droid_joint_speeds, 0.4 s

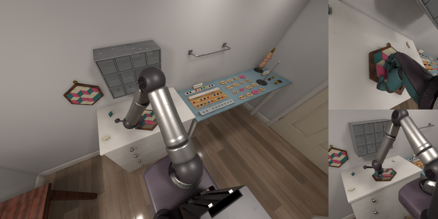R joints -5 51 24 110 79 -45 -41, 519 120 33, 0 0 -100, 86 -51 0, 17, tips 17 24 107, 17 68 108, 6 44 67, -10 41 59, -22 41 54. Torso joints 766. Base. Camera 12 123 796, 57 -26 -78, -42 -91 0

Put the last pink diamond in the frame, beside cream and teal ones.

[0.00, 0.08, -0.03, -0.04, -0.06, 0.00, 0.06, 0.98, 0.000, 0.000, 0.000, 0.000, 0.000, 0.000, 0.000, 0.000, 0.000, 0.000, 0.000, 0.000, 0.000, 0.000, 0.000, 0.000, 0.000, 0.000, 0.000]
